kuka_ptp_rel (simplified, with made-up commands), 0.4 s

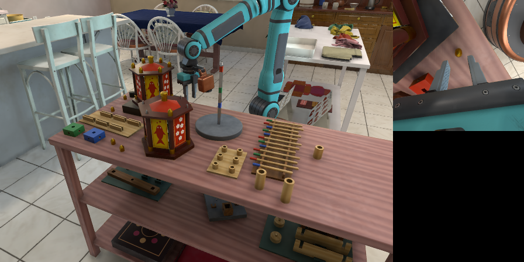R joints 39 -7 122 0 66 -100, 445 -304 825, 0 1 -100, -88 48 0, 36. Camera 1522 172 1336, -79 -33 -51, -38 93 0

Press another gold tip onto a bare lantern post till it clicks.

PTP_REL {A1 0.13, A2 0.04, A3 0.25, A4 0.01, A5 -0.31, A6 -0.14}
